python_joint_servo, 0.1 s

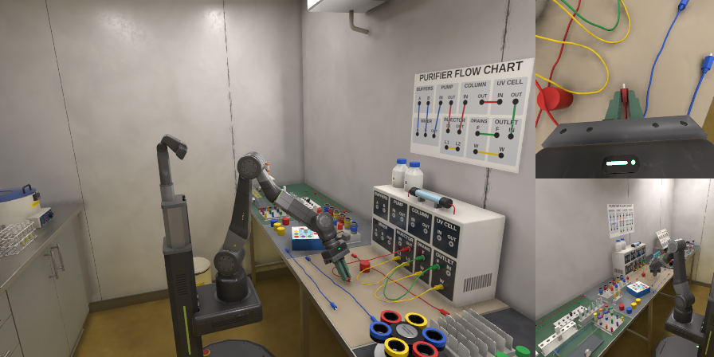R joints 25 23 103 -33 34 61, 456 -321 24, 23 -44 -87, -88 -47 0, 13. Torso joints 306. Base. Camera -112 -1289 683, 26 94 -23, 96 -28 -4
arm.servo_j([0.439, 0.398, 1.795, -0.568, 0.593, 1.065])
arm.gripper.move(0.013)
torso.move(0.306)
base.move(0.000, 0.000, 0.000)

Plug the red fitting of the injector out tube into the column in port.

arm.servo_j([0.432, 0.348, 1.734, -0.496, 0.693, 0.979])
arm.gripper.move(0.000)
